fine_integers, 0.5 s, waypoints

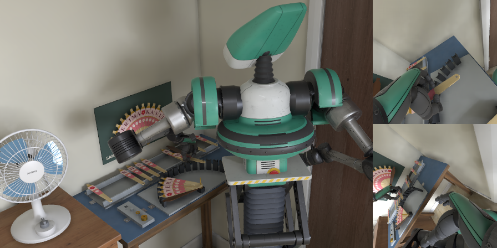R 180 -84 108, -17 96 -23, 85 2 -53, 96, tips 15 -12 123, 21 106 124, 4 106 125, -13 107 122, -28 104 102. L 336 257 83, -1 -1 -100, -79 61 0, 9, tips 18 -29 107, 18 -62 109, 7 -44 68, -10 -41 61, -21 -40 56. Base. Camera -1293 283 1015, 91 -1 -42, -4 -100 -6
18022,-8432,10796,-15355,-10211,-5854,9600,1494,-1205,12306,2111,10568,12423,395,10635,12531,-1255,10672,12162,-2816,10437,10222,33564,25699,8336,13820,-28081,52,868,1808,-2923,10711,1771,-6211,10860,651,-4370,6833,-960,-4085,6117,-2150,-4000,5579,0,0,0

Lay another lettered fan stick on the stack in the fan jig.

17965,-8434,10807,-15364,-10229,-5839,9600,1492,-1200,12307,2112,10562,12425,393,10631,12533,-1256,10666,12164,-2816,10434,10224,24449,28053,7536,14888,-27548,18,572,1770,-3085,10582,1888,-5821,10738,649,-4371,6824,-967,-4100,6168,-2123,-4001,5578,-45,19,1
